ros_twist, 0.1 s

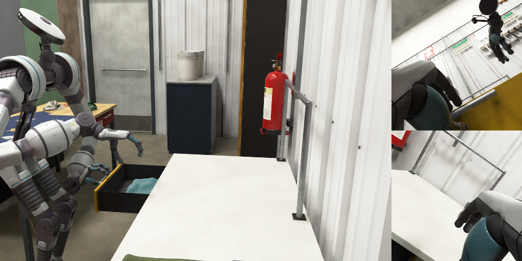R 610 -244 962, 41 4 -91, 91 8 41, 81, tips 21 8 153, 30 108 155, 6 109 154. L 375 20 735, 99 -7 -13, -13 1 -99, 32, tips 22 -32 153, 30 -84 155, 5 -84 155. Base. Camera 1114 -1736 1502, -13 96 -26, 99 13 0

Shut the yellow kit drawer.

right_twist: {linear: {x: 0.000, y: 0.000, z: 0.000}, angular: {x: 0.00, y: 0.00, z: 0.00}}
right_gripper: {position: 0.081}
right_thumb: {thumb_x: 0.000, thumb_y: 0.000, thumb_z: 0.000}
right_index: {index_x: 0.000, index_y: 0.000, index_z: 0.000}
right_middle: {middle_x: 0.000, middle_y: 0.000, middle_z: 0.000}
left_twist: {linear: {x: 0.000, y: 0.000, z: 0.000}, angular: {x: 0.00, y: 0.00, z: 0.00}}
left_gripper: {position: 0.024}
left_thumb: {thumb_x: 0.000, thumb_y: -0.024, thumb_z: 0.000}
left_index: {index_x: 0.000, index_y: 0.036, index_z: 0.000}
left_middle: {middle_x: 0.000, middle_y: 0.029, middle_z: 0.000}
cmd_vel: {linear: {x: 0.000, y: 0.000}, angular: {z: 0.00}}
